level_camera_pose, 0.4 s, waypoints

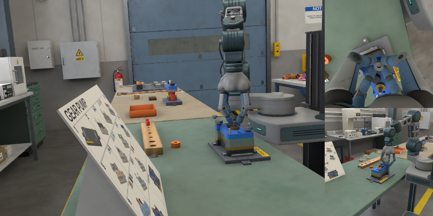R 238 225 1093, 0 100 0, 46 0 -89, 20, tips 0 -19 156, 20 0 157, 0 20 157, -19 0 157. Base. Camera 1177, -1 16 99, 100 6 0
R560556523500600500546500411020t500500500i500500500m500500500r500500500 B500500500

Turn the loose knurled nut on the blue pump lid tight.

R559556523500600500453500412005t500508496i486500493m500484492r515500492
